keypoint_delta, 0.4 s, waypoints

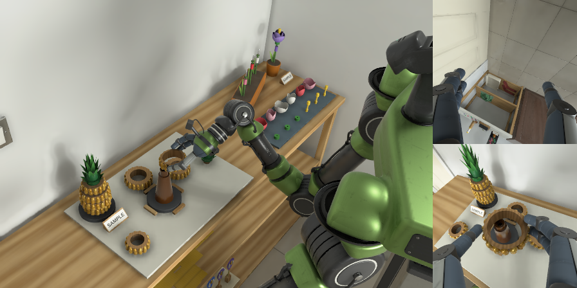R -58 961 1009, -75 65 11, 14 0 99, 73, tips 0 -47 145, 12 40 146, -12 47 147. L -328 1082 293, -45 88 -16, 82 33 -47, 126, tips 0 75 145, 12 -74 147, -12 -74 147. Camera 1953, 5 67 75, 100 -7 0

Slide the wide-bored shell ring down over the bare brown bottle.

R473503489505501513500502485t500514499i500492499m500482499 L500500500
